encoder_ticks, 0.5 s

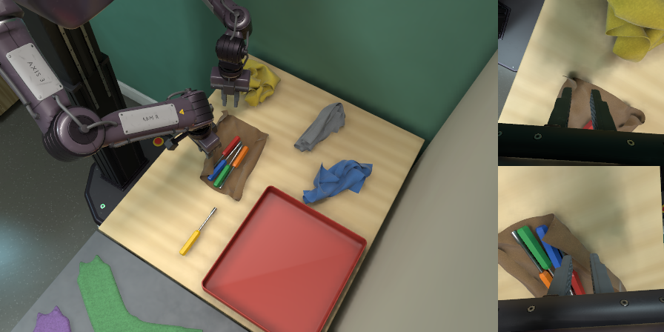R joints 51 18 -98 79 -55 -30 67, 366 -11 861, 2 9 -100, -97 25 1, 22. L joints -11 21 -14 96 -58 -65 11, 331 171 866, 3 -9 -100, 90 44 -1, 24. Torso joints 947. Base. Camera 799 -510 1957, -24 42 -88, 85 53 2
2626,2248,928,2948,1421,1704,2816,22,1920,2283,1888,3144,1393,1309,2171,24,947,0,0,2048

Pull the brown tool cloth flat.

2652,2222,894,2935,1427,1734,2734,22,1973,2317,1851,3114,1320,1347,2069,24,948,0,0,2048
